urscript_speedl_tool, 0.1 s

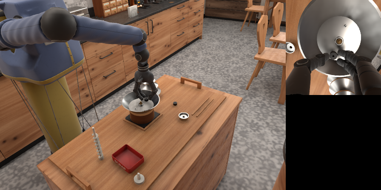R -39 724 1074, 1 100 0, -93 1 37, 22, tips 0 -23 176, 15 22 178, -15 22 178. Base. Camera 863, -4 55 83, 100 8 0

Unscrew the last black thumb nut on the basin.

speedl(in_tool([-0.003, -0.007, 0.010, 0.02, 0.00, 1.27]), a=5)
rq_move(224)
set_thumb([0.000, -0.003, -0.010])
set_index([0.000, 0.000, 0.000])
set_middle([0.000, 0.000, 0.000])
set_base([0.000, 0.000, 0.00])
